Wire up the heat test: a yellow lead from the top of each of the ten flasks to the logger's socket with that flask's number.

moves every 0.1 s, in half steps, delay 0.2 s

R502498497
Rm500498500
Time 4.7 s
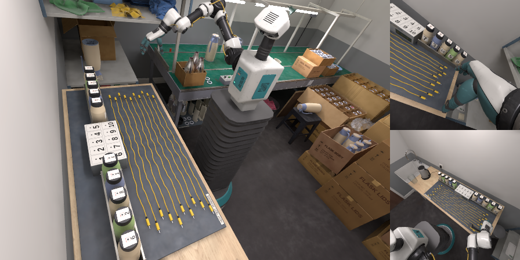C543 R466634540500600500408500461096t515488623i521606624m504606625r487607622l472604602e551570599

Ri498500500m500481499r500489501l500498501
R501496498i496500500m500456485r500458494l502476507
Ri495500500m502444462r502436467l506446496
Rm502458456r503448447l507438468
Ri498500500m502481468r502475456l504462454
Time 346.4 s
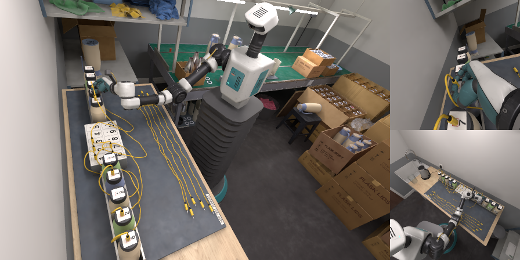C543 R400666469416552483478496598000t518537605i519557608m507545563r490543556l478542551e509667494

R504508501493500489500
R503510499505500487500
R503510497509500493500
R505510498506500500500
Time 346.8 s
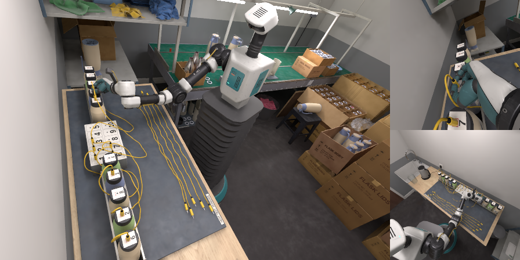C543 R400667469417552479478504597000t518537605i519557608m507545563r490543556l478542551e509667495

R505510498500500504500
hold
hold
hold
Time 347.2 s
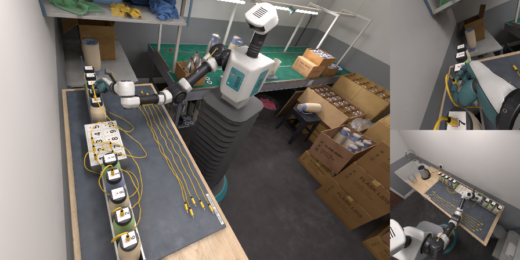C543 R400667469417553481478500598000t518537605i519557608m507545563r490543556l478542551e509667494

R505504498
R504498500
R504494500
R504490500
R505488498
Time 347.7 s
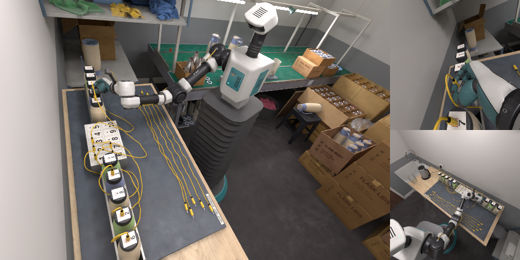C543 R400667469417553481478501598000t518537605i519557608m507545563r490543556l478542551e509667494

Rt502519488i504479485m500500499l500500499
Rt502515491i503483489m500501498r500501499
Rt503516490i504482488m500501499r500500499
Rt503519488i504480486
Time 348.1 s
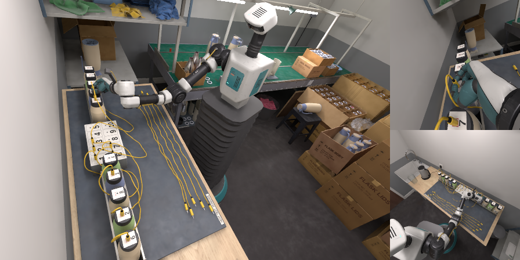C543 R400667469418554481478501598000t517537605i519557609m507545563r490543556l478542551e509667494

R504492500t503517490i504482487m500499502r500499501l500500501
R504494500t502508496i502491493m500499505r500498504l501498502
Rt501497500i500503498m500497508r500497508l501499506
Rt501492502i499507499m500499507r500498506l501498508
Rt501491502i499507499
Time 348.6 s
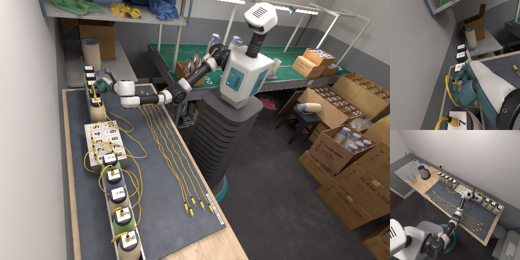C543 R400667469417553481478501598000t517537606i518557609m507545564r490542557l478541551e509667494

Rt500493501i499506500m500500502r500500502
Rt500497500i500502500m500500504r500500502
Rr500500502l501500501
Ri500499500r500500502
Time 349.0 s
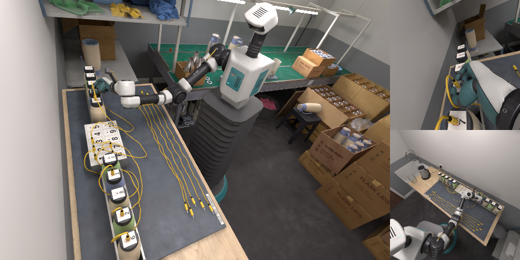C543 R400666469417553481478501598010t518529607i518565607m507544571r490540563l478539559e509666494

R504498501t500500499i500499500r500500502
Rt500501499
R506496500
R515490501
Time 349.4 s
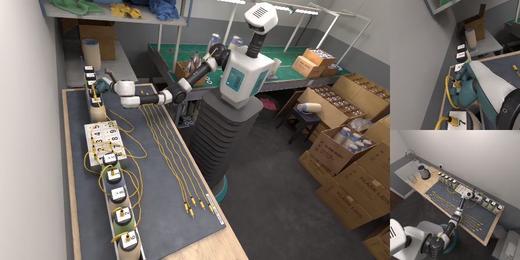C543 R400667469418553481478501598011t518528606i518565608m507543574r490540566l479539560e509667494

R528482506
R545468510
R562458512
R570454513
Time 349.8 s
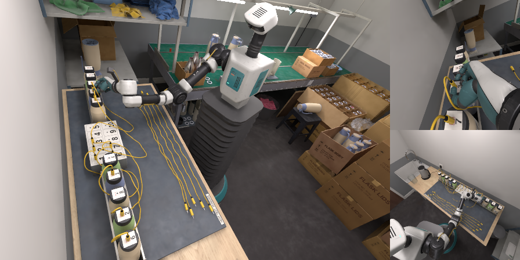C543 R402665470418553481478501598010t518529606i518565608m507543574r490540566l479539560e510668495

R567456514
R555462512
R541470509
R528480506
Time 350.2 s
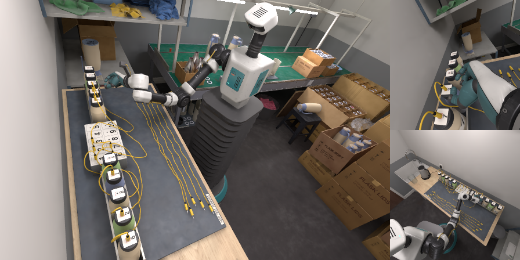C543 R415657473418553481478501598010t518529606i518565608m507543574r490540566l479539560e516674496

R514488503
hold
hold
hold
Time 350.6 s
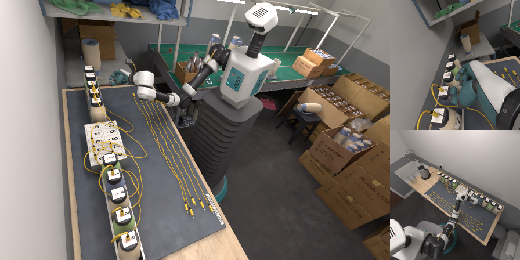C543 R421653474418553481478501598010t518529606i518565608m507543574r490540566l479539560e518675495

B500505500
B501513500
B502522500
B503530500
B504539500
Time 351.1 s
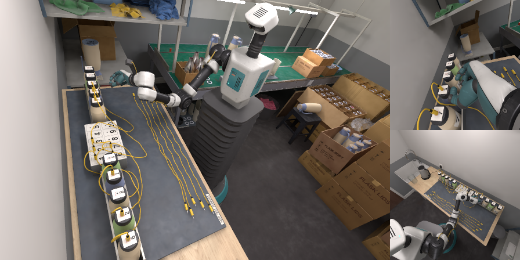C543 R422654473418554481478501598010t518529606i518565608m507543574r490540566l479539560e520675493

B505547501
B505552501
B505558500
B506561500
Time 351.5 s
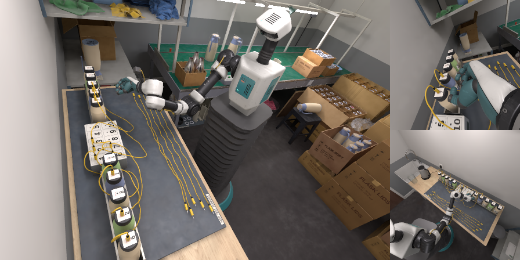C543 R435653457418553481478501598010t518529606i518565608m507543574r490540566l479539560e531675480

B506565501
B506567501
B506569500
R504496500 B507568500
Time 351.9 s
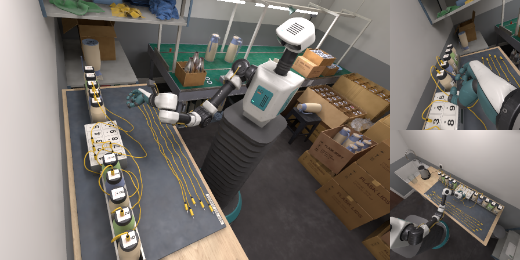C543 R453653436418553481478501598010t518529606i518565608m507543574r490540566l479539560e548675460

B507567501
B506565501
B505561500
B505555500
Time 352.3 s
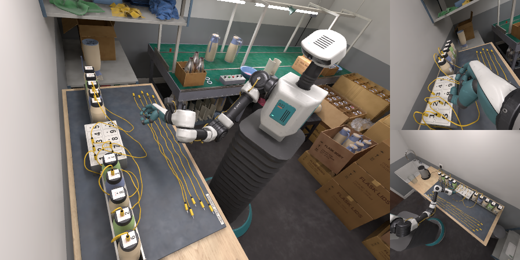C543 R472653412418553481478501597010t518529606i518565608m507543574r490540566l479539560e567675437

B505549500
B504543500
B503536500
B502528501
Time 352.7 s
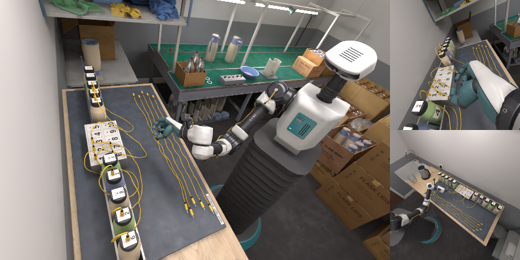C543 R488653394417553481478500598010t518529606i518565608m507543574r490540566l479539560e583675418

B502519501
B501510500
R498500506500500500500
hold
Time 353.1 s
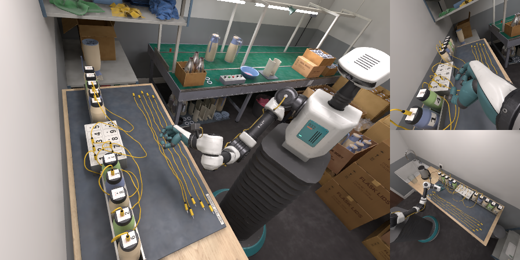C543 R495653385417553481478500597010t518529606i518565608m507543574r490540566l479539560e591675408

hold
hold
hold
hold
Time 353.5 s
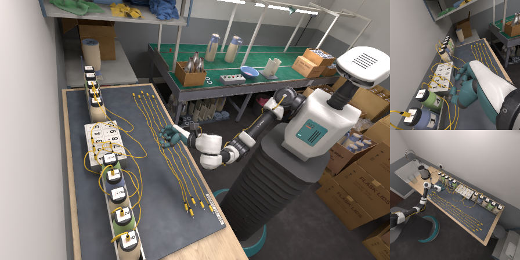C543 R494654386418553481478501598010t518529606i518565608m507543574r490540566l479539560e592675408

hold
R502496501
hold
hold
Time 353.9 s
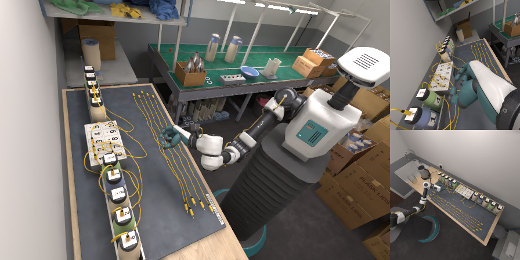C543 R495653385418553481478500597010t518529606i518565608m507543574r490540566l479539560e592675407

R513504494503492499500
R522512487504480500500
R530520482509468499500
R536522479511460498500
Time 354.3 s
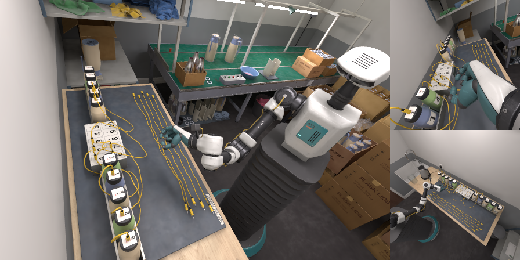C543 R496654385419554478474499597010t518529606i518565608m507543574r490540566l479539560e593676407

R541528475514454497500
R542530473514450497500
R542532473514448497500
R543532471515446495500
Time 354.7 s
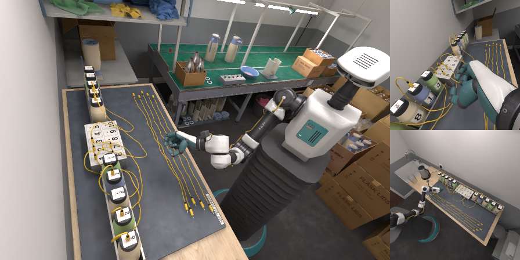C543 R503661379429558460447492584010t518529606i518565608m507543574r490540566l479539560e601683412

R543532471515446495500
R541532471516446497500
R540532472516448497500
R543532471515448495500
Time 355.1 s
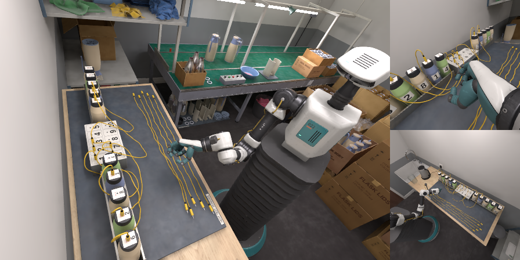C543 R512668373450565443419487557010t518529606i518565608m507543574r490540566l479539560e609689420

R543532471515446495500
R541530471514446497500
R541532471514448497500
R542532469515448495500
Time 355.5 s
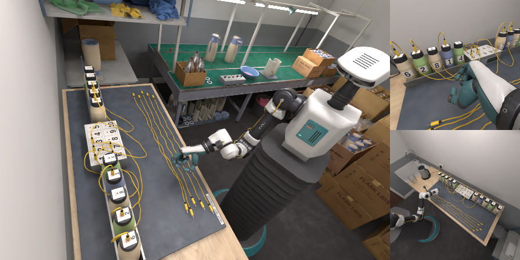C543 R520675367472572437405485526010t518529606i518565608m507543574r490540566l479539560e611692428

R540534468515446495500
R537534469515446495500
R537536469515446495500
R535538468514446497500
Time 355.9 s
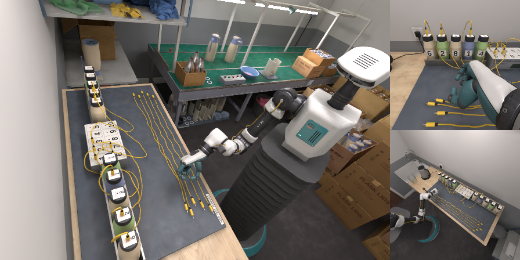C543 R531684360501580440402488482010t518529606i518565608m507543574r490540566l479539560e609692435

R531540469514448497500
R526544469517450496500
R515544471514454497500
R505544476510462497500
